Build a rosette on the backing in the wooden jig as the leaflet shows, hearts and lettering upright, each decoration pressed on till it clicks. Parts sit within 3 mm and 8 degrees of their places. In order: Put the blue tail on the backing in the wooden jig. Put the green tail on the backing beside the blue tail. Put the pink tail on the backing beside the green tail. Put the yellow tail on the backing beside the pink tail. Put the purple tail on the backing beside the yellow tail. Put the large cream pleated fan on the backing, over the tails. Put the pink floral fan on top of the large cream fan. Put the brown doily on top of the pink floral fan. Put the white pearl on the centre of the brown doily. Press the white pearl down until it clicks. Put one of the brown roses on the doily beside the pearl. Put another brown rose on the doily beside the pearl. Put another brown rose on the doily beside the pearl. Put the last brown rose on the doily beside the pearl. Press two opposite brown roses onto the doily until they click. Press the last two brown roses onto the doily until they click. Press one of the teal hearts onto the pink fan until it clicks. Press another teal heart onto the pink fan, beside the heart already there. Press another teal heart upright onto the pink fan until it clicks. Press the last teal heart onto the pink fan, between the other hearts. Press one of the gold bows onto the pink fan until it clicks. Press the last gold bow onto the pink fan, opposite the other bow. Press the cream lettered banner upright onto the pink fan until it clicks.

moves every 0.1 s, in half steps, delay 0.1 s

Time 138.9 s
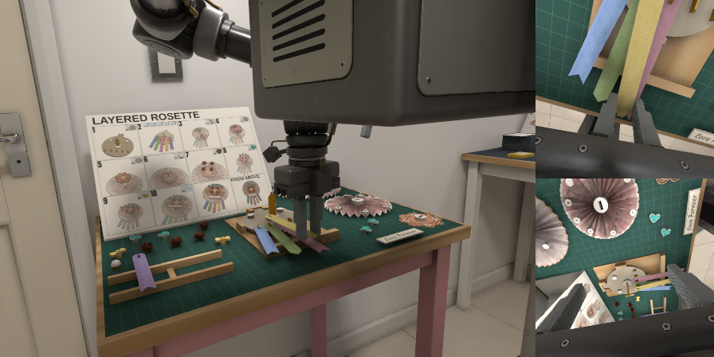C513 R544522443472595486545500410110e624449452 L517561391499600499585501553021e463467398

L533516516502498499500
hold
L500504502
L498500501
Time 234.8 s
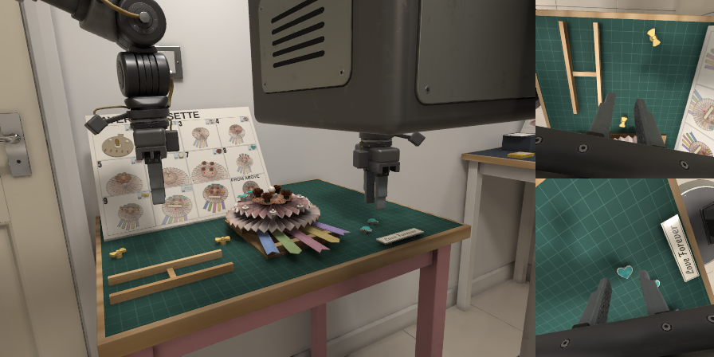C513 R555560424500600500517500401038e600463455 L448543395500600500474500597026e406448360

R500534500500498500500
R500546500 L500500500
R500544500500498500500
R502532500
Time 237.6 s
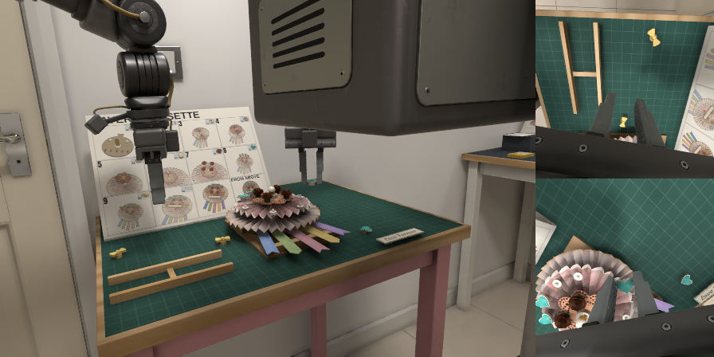C513 R521548437501600500599499487023e574450451 L448543395500600500474500597026e406448360

R425488530500420502500
R439494525500434502500
R463504516501458502500
R480512508502478500500
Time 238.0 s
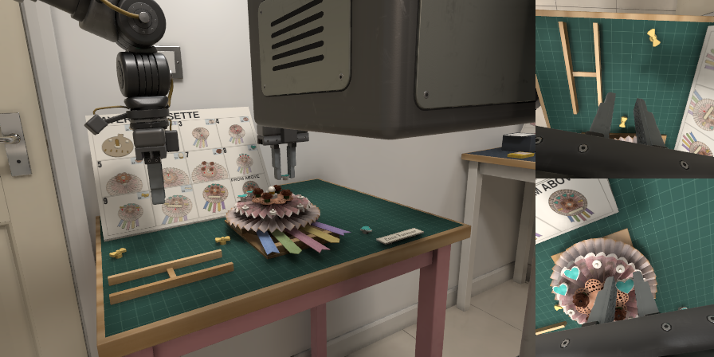C513 R507546443500600500592500538023e561447446 L448543395500600500474500597026e406448360

R493512503
R500506502500498500500
hold
hold
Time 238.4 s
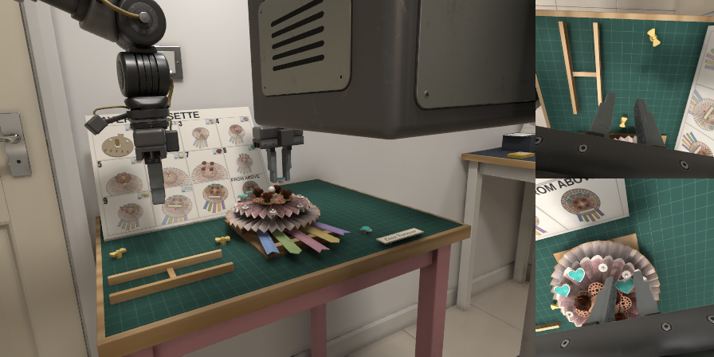C513 R505548444500600500590500544023e559448444 L448543395500600500474500597026e406448360

hold
R500510498
R502520499
R502526499
R500522498
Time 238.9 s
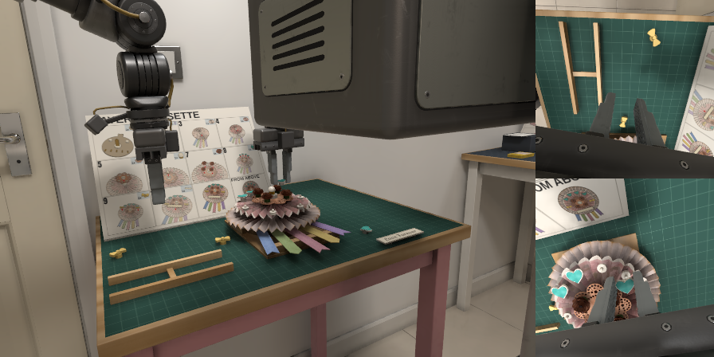C513 R505550444500600500590500543023e559449445 L448543395500600500474500597026e406448360

R500516500
R500512500
R500512500
R500514500
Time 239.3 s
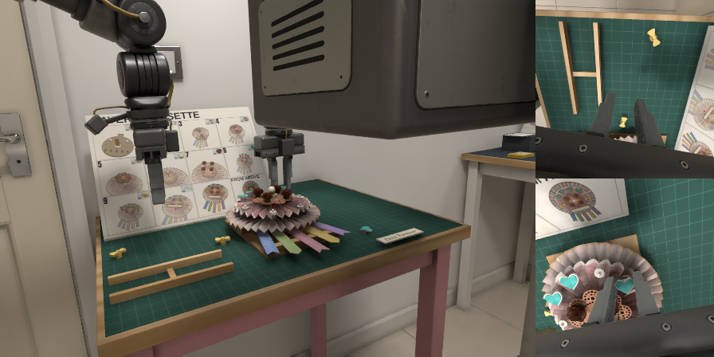C513 R505553444500600500590500543023e558452445 L448543395500600500474500597026e406448360

R500514500
R502516499
R502516499498500500500
hold
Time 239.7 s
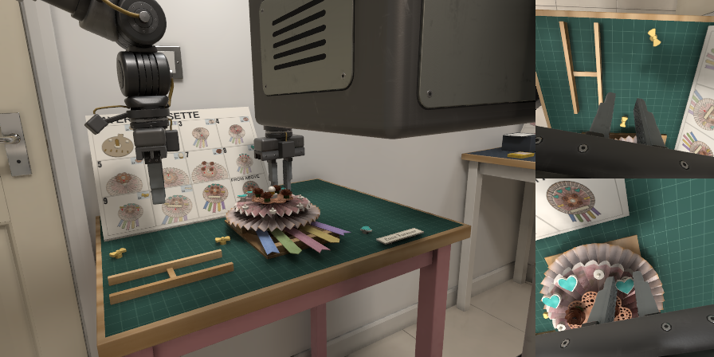C513 R505554444500600501590500543023e558453445 L448543395500600500474500597026e406448360

hold
R500506498
R499500498
R499498498
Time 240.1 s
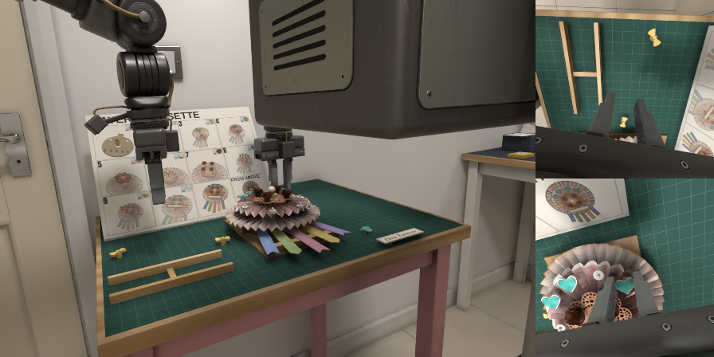C513 R505554444500600500590500543023e558453445 L448543395500600500474500597026e406448360

R500500498500500500510
R500500498500500500506
hold
hold
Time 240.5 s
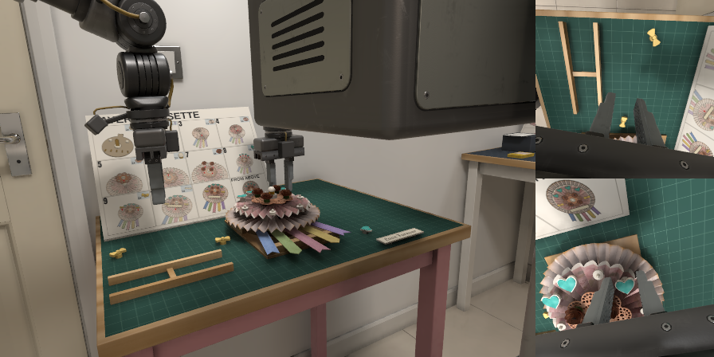C513 R505554443500600500590500543033e558453445 L448543395500600500474500597026e406448360

R500496500
R500482500
R502464499500502500500
R512438491500514500500
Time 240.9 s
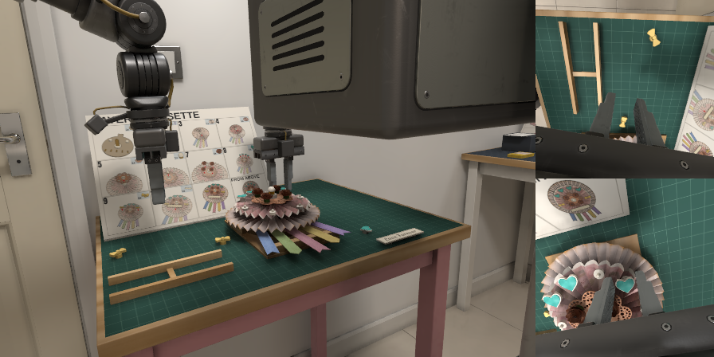C513 R505553443500600500590500543029e558452445 L448543395500600500474500597026e406448360

R525420483500532500509
R546432470500558500500
R563458457500578500500e557480520
R573478451498590500500e559490520
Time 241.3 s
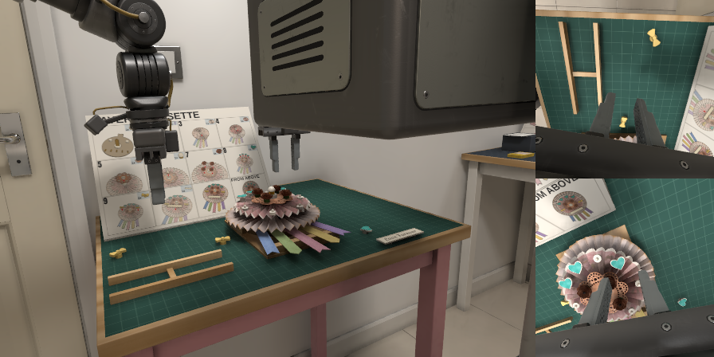C513 R510540440500600500597500523038e565444447 L448543395500600500474500597026e406448360

R573484451498594500500
R574500449498594500500e546496513
R572520449498592500500e538502511
R571542451499588498500e530526513
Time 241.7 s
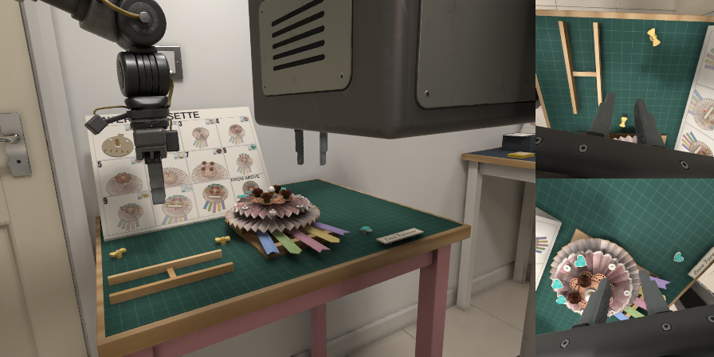C513 R524537430499600500592501460038e576442450 L448543395500600500474500597026e406448360

R567560452499586498500e520550513
R566570456500584500500
R561570457500580500500
R557562460498572500500
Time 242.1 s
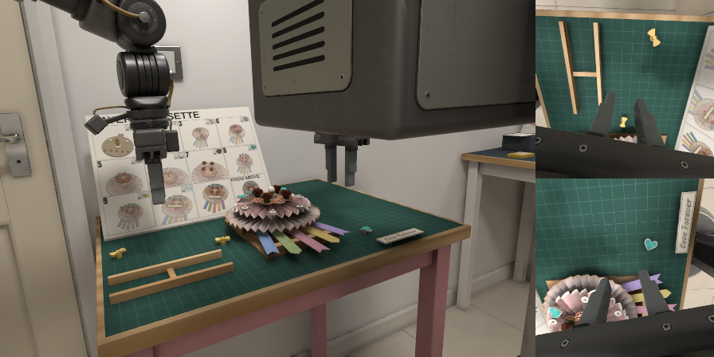C513 R538547421500600500552500415038e581450453 L448543395500600500474500597026e406448360

R547550468498558500500
R532536477500542500500
R520522486500528500500
R510510492
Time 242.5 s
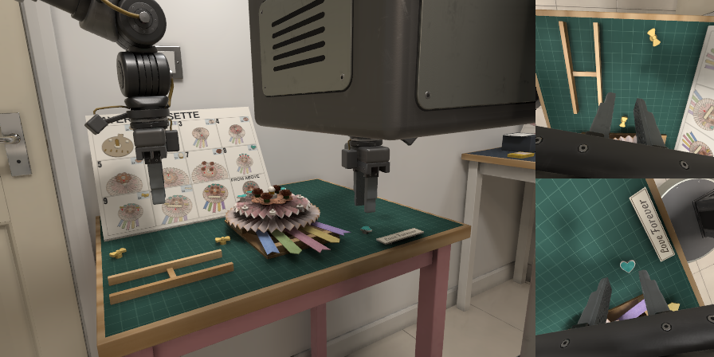C513 R548558414500600500512500401038e584462454 L448543395500600500474500597026e406448360

hold
R500500498500500500500
R500500500
hold
R500510500
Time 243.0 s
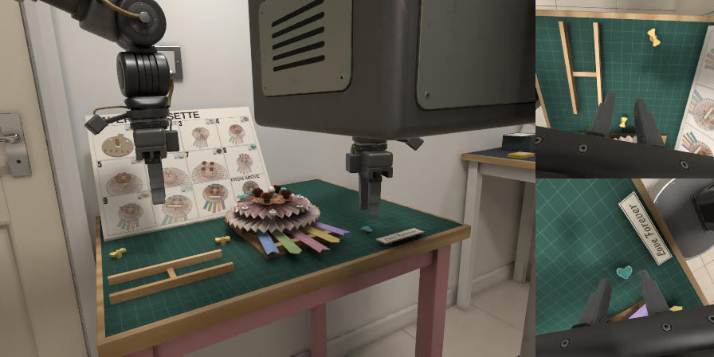C513 R549559413500600500506500400038e585463454 L448543395500600500474500597026e406448360

R500526500500498498500
R500540500500496498500
R500546502
R500540500
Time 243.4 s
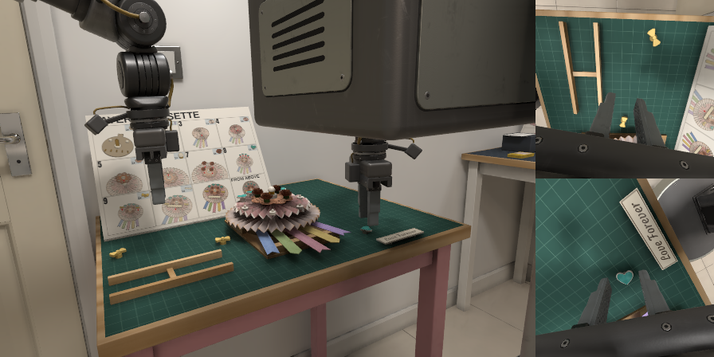C513 R549565413501600500508500400038e584467454 L448543395500600500474500597026e406448360

R500524500
R500510500
hold
hold
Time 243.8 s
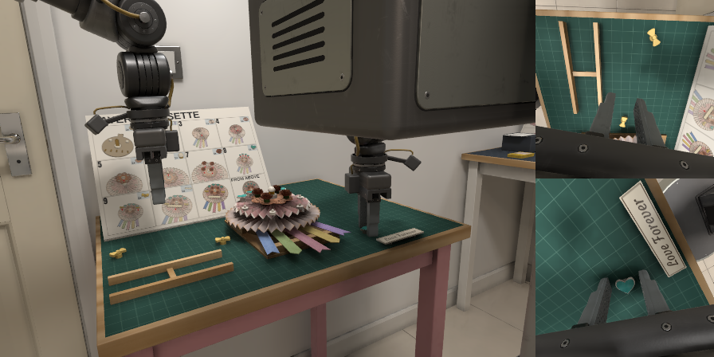C513 R549570413501600500508500400038e584473453 L448543395500600500474500597026e406448360

R500500500500500500476
hold
hold
hold
hold
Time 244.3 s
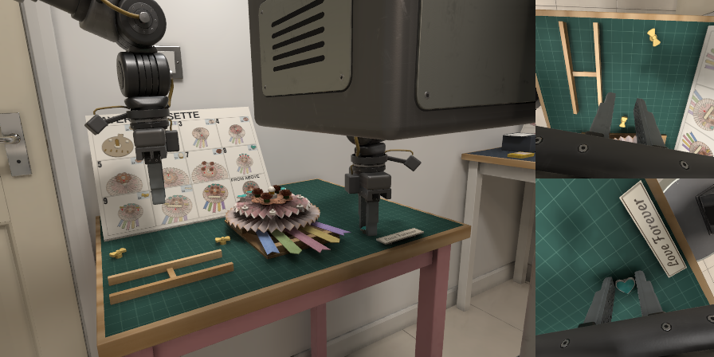C513 R549570413501600500508500400024e585473453 L448543395500600500474500597026e406448360

hold
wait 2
R497480503500496500500
R493462511500488500500
R475450537500464500500
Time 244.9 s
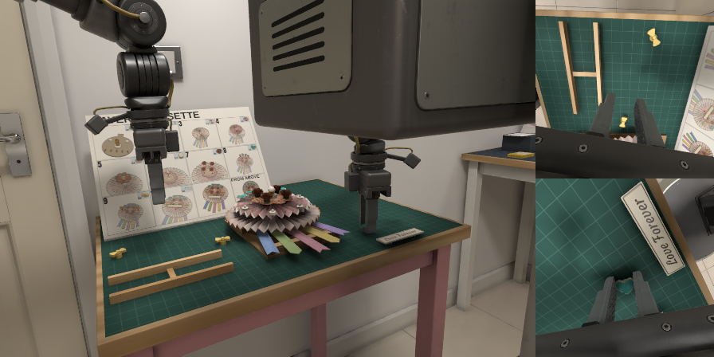C513 R548567413500600500510500400023e584472453 L448543395500600500474500597026e406448360

R458450564500438500500
R443452585500420500500
R440456589500414500500e490444498
R434458587500410500500e479448495
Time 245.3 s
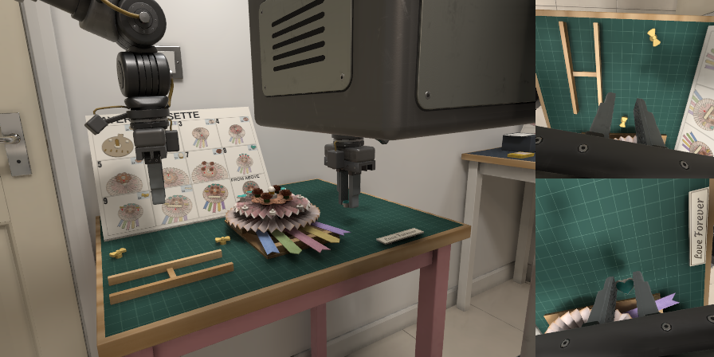C513 R540558427501600500552499414023e586461454 L448543395500600500474500597026e406448360

R428462580500408502500e463454489
R414470560501406502500
R403478539501404502500
R393486520502404500500
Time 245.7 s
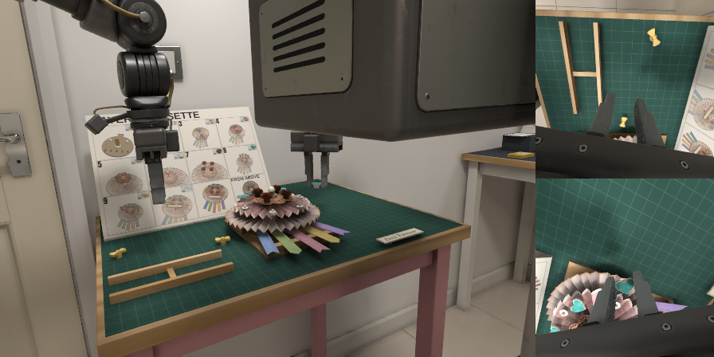C513 R524551441500600500593500463023e578452452 L448543395500600500474500597026e406448360

R391488511502408500500
R398492507502418500500e404484455
R412492506500430502500
R439494504500448502500
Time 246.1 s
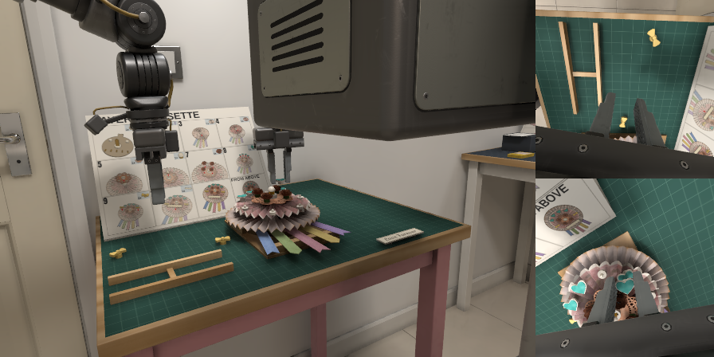C513 R503549444501600500597499523023e558449444 L448543395500600500474500597026e406448360

R462496503500466500500
R483498502502484500500
hold
R500500500
